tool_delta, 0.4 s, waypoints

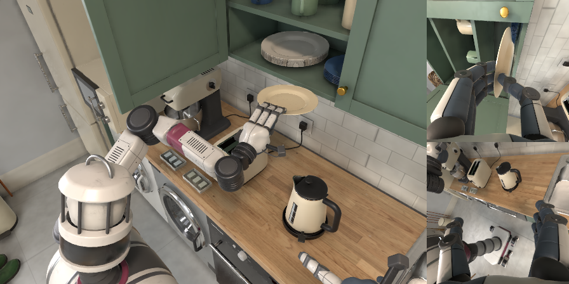R 197 597 276, -1 66 75, 88 37 -31, 126, tips 0 -75 145, 23 74 147, 0 74 147, -23 74 147. L 134 539 724, 59 -21 78, 12 98 17, 0, tips 0 8 144, 23 -10 147, 0 -8 147, -23 -8 147. Camera 2045, -5 66 75, 100 8 0

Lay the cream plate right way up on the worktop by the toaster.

R500500500 L477640419500513497501t500477487i500519491m500518491r500518491
